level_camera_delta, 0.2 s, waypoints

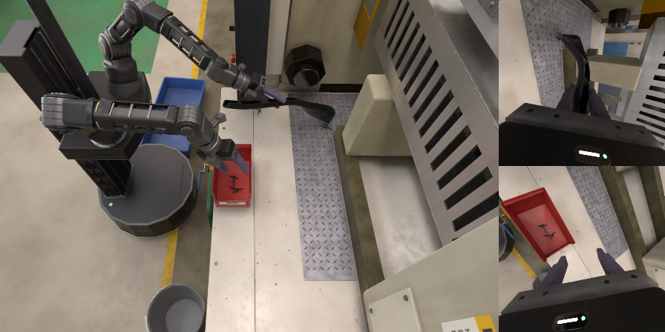R -38 852 517, 42 91 0, 88 -41 -26, 68. L 120 855 818, 86 49 -12, 46 -86 -19, 32. Camera 1937, 1 85 53, 100 -1 0

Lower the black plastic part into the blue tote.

R500500500 L501494498502503499468
